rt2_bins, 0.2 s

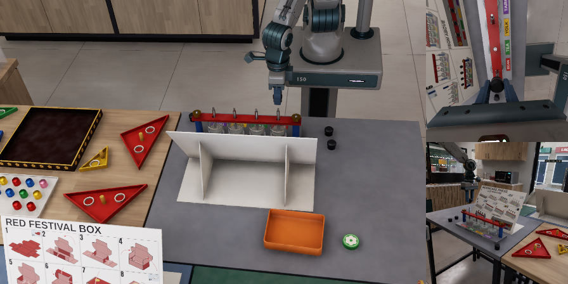R 456 -125 195, 0 0 -100, -100 -1 0, 28. Base. Camera 1676 6 1202, -69 -21 -69, -19 98 -10

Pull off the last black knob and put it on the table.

0 128 131 134 128 128 128 212 128 128 128
